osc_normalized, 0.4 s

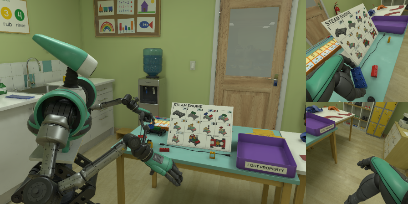R 460 -304 153, 18 38 -91, 90 -43 0, 96, tips 15 -12 123, 21 106 124, 4 106 125, -13 107 122, -28 104 102. L 459 297 154, 18 -39 -90, -91 -42 0, 37, tips 14 -12 124, 14 -84 125, 6 -45 63, -10 -43 56, -22 -42 51. Base. Camera 297 -1130 655, 13 96 -23, 99 -13 1

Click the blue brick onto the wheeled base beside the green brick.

[0.000, 0.000, 0.000, 0.000, 0.000, 0.000, -1.00, 0.000, 0.000, 0.000, 0.000, 0.000, 0.000, 0.000, 0.000, 0.000, 0.000, 0.000, 0.000, 0.000, 0.000, 0.000, 0.000, 0.000, 0.000, 0.000, 0.000, 0.000, 0.54, 0.000, 0.000, 0.000, 0.000, 0.000, 0.000, 0.000, 0.000, 0.000, 0.000, 0.000, 0.000, 0.000, 0.000, 0.000, 0.501, -0.232, 0.252]
